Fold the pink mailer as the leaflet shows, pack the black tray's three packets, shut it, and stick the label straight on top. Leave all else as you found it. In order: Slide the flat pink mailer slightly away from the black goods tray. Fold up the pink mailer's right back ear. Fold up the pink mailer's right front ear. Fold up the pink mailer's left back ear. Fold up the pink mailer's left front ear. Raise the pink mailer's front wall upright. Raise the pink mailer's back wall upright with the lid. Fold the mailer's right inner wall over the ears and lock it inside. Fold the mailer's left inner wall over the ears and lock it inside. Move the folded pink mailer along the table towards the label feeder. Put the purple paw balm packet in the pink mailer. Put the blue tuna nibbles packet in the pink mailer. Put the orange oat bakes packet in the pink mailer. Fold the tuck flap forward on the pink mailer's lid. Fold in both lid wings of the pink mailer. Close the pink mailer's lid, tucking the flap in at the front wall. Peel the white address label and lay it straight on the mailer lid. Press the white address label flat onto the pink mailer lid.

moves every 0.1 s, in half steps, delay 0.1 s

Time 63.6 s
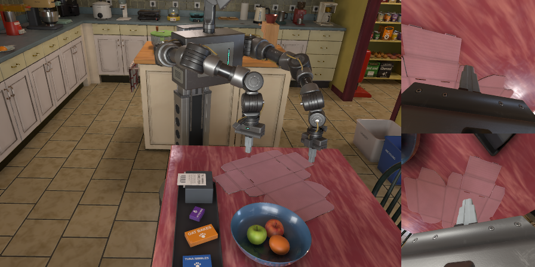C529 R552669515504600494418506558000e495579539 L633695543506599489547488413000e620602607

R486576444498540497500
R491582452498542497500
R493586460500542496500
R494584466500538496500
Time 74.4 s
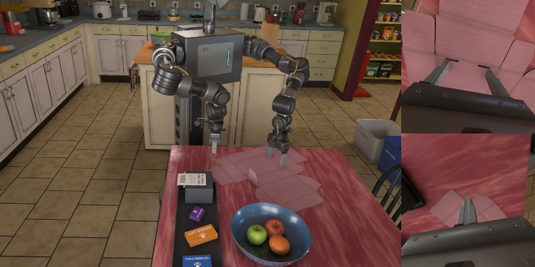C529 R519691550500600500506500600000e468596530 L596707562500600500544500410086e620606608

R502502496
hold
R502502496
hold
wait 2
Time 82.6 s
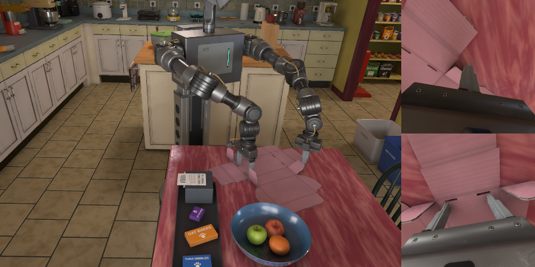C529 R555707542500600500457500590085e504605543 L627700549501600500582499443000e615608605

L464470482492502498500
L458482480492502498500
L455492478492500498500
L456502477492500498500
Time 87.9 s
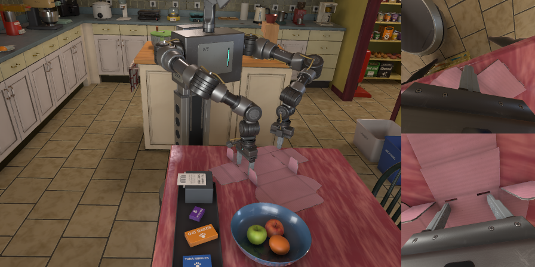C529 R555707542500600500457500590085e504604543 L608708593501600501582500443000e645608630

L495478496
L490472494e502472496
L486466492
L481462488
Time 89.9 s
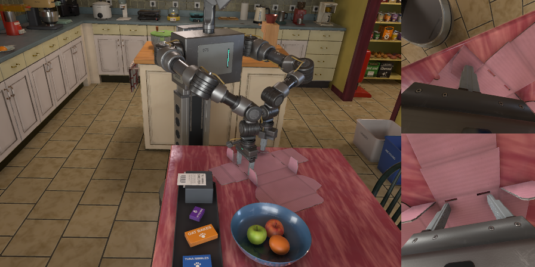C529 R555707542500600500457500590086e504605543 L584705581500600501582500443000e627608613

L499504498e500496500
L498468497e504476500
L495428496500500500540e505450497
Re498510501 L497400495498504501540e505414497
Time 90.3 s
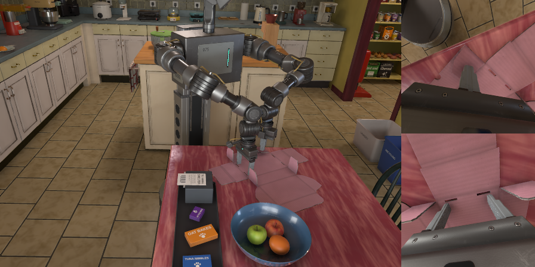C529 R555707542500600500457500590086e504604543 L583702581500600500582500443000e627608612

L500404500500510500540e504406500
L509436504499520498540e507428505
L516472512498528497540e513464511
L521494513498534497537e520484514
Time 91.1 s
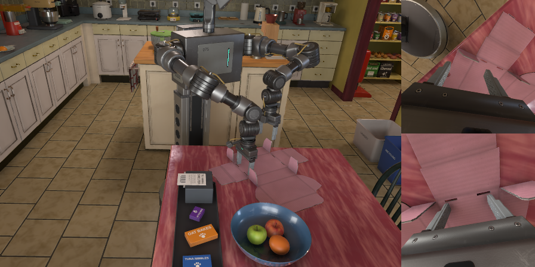C529 R555707542500600500457500590086e504605543 L588686585503600495556495418078e633589616

R502514503502500499500 L522502510498534497500
R521500513504500491500 L514506508499522498500
R547484526509500481500 L507506500
R574482536514500469500 L502508499
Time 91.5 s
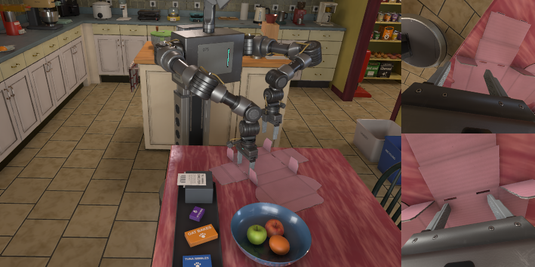C529 R558707544503600502457500590086e504605543 L591686587503600494543493410078e635588618

R584486541517500465500 L500506500500500500500
R586496545516500463500 L498506501
R587496542516502463500 L500506500
R573504534514500469500 L500508500
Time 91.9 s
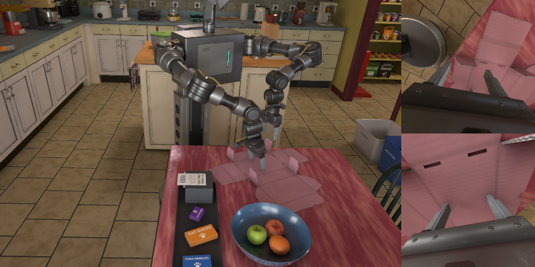C529 R574705552526596512457500590086e501608542 L591688587503600494542493410078e635589619

R552512525510500478500 L500508500
R529518513506500487500 L498508501
R510522506 L500506500
R501528502e506514506 L500506500
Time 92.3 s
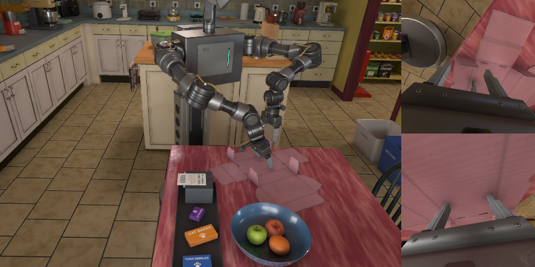C529 R583706556538591518457500590086e501615543 L591689587503600494542493410078e635590618

R498534501 L502508499
R498536501 L503508498
hold
hold
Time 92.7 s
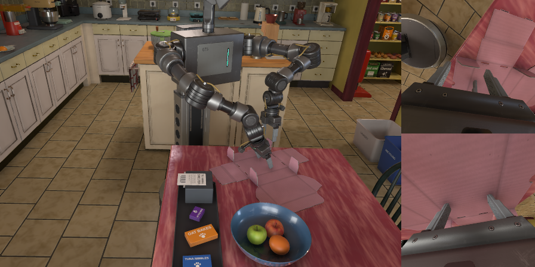C529 R583706556539590518457500590086e501615543 L591690587503600494542493410078e635591618

hold
hold
hold
L506502494
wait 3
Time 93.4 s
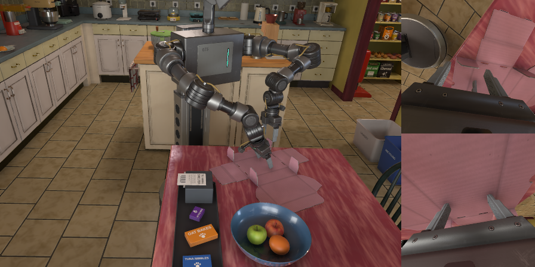C529 R583706556539590518457500590086e501615543 L591690587503600494542493410078e635591618

L506542494
L508576490
L511572487
L512536481
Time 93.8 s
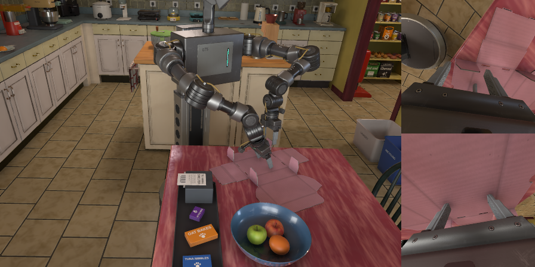C529 R583706556539590518457500590086e501615543 L592696587503600494543493410078e635597618

L511506480
L510498478
L511492475
L514490473
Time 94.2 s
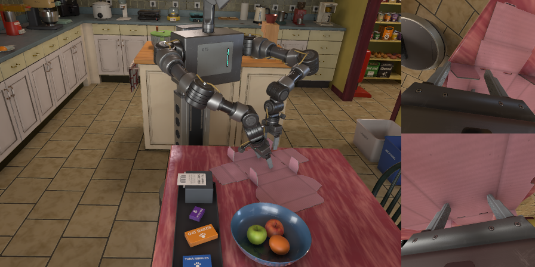C529 R583706556539590518457500590086e501615543 L593700584503600494542494410079e634600617

L517486469497498499500
L516484468
L517482462
L520484458
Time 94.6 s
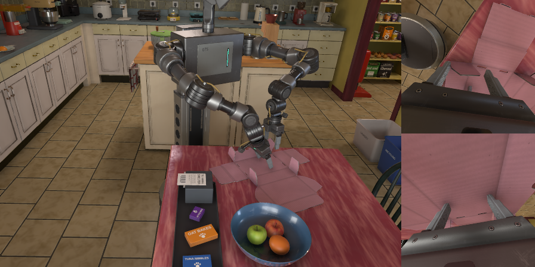C529 R583706556540590518458500591086e501615543 L594697582502600495543495410080e634597617

L520486456e494478494
L521492457
L522496455
L522500455
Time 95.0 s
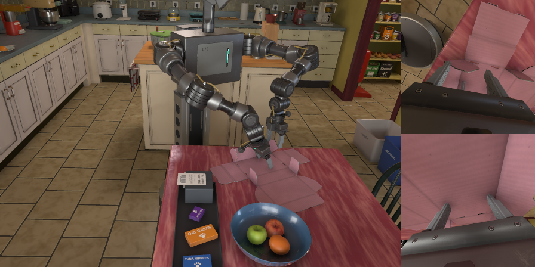C529 R583706556539590518458500591086e501615543 L596692576502600496543495410079e632593616

L522506455
L521510460
L518514464
R499530505499498503468 L515516470
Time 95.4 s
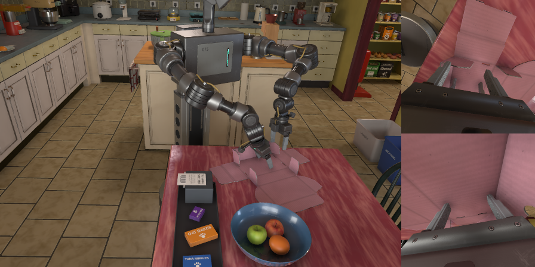C529 R583706556539590518458500591086e501615543 L599691569502600495543495410078e631593614

R500498507
R499460510
R501420509
R497402511 L503510501
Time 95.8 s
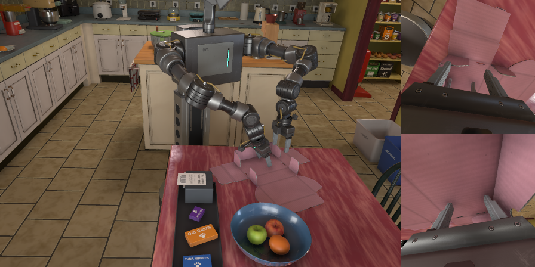C529 R583704557538590518458500591064e500614542 L601691565502600495543495410078e629593613

R486422531e482444485
R477452555
R469492567
R472526563
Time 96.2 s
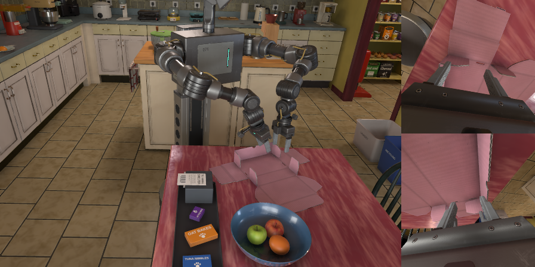C529 R580688563539591518457500590054e497603539 L601691566502600495543494410078e629593613

R481566539
R492584518
R499564503
R502528499
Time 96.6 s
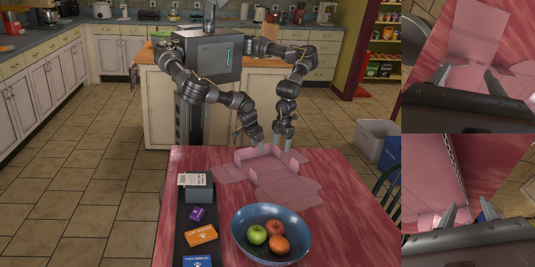C529 R576698571538591518457500590054e496611539 L601691566502600495543494410078e629593613

hold
R500500500500500500460
R500502500500500500460
R501502497500500500460
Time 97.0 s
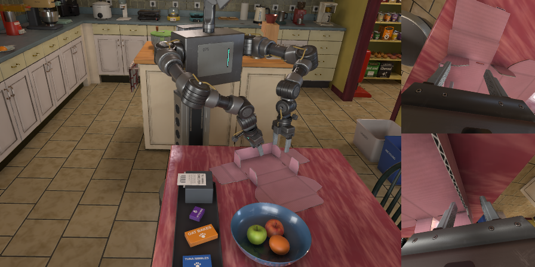C529 R576701572538591518457500590054e496614540 L601691565502600495543494410078e629593613

R501502497500500500460
R502500499500500500471
hold
hold
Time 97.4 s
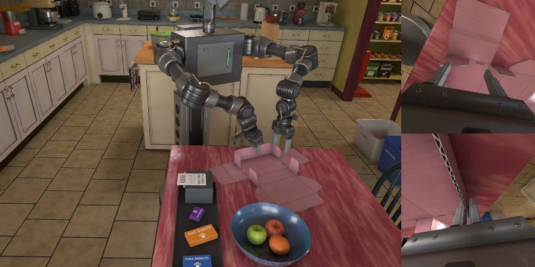C529 R576701571538591518457500590003e496614540 L601692565502600495543494410078e629593613

hold
R501502502 L504506495
R501504502 L515488475500500500500
R501508502 L527472447
R500512500 L540476419503500501500
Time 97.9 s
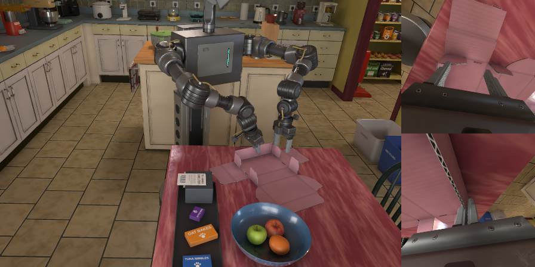C529 R576701571539591518458500591002e496614540 L603690563502600495543495410078e629593613

R500516500e504504502 L544494405505500501500
R500518500 L545520407506500503500
R500522500 L540536419506500503500e388552443
L525530448
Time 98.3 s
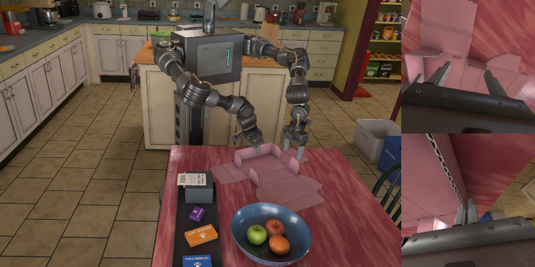C529 R576701571539591517458501591002e496613540 L611690546500600499543499410078e616595605

R500522500501498502500
hold
hold
hold
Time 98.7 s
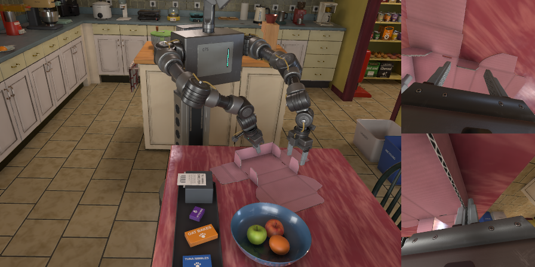C529 R576701571539590517458501591002e497613540 L613692542500600500543500410078e605600600

hold
hold
L502504499
hold
hold
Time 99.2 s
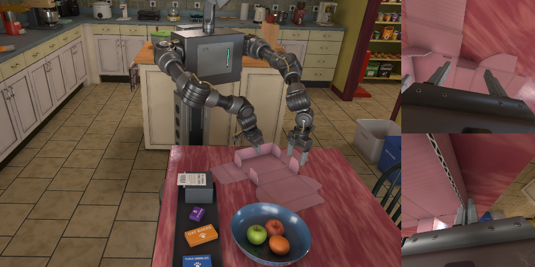C529 R576701571539590517458501591002e496613540 L613692542500600500543500410078e606600600

hold
L502536499500502500500
L501564502
L498560508
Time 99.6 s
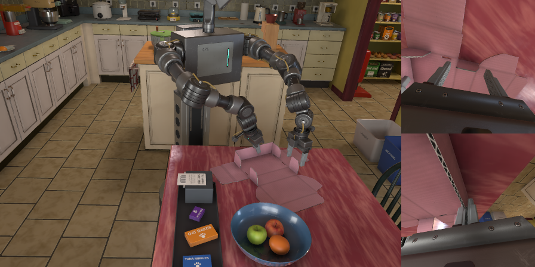C529 R576701571539590517458501591002e496613540 L613696542500600500542500409078e606601600

L497528511
L495504515
L493498516e530492512
L494494517e530492512
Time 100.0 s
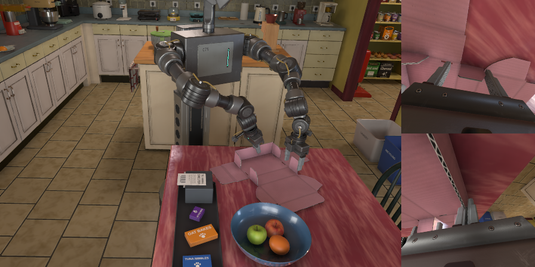C529 R576701571539590518457501590002e496613540 L612701544501600499542499409079e609605601

L492490521
R499522498 L491486524
L488484528504502502500
L487484529
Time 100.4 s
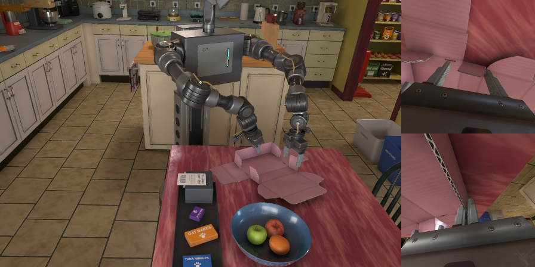C529 R576701572538590519456500590003e496613540 L611698547501600498542498409079e613602603

L484486532
L483490535
L484494540
L482498541
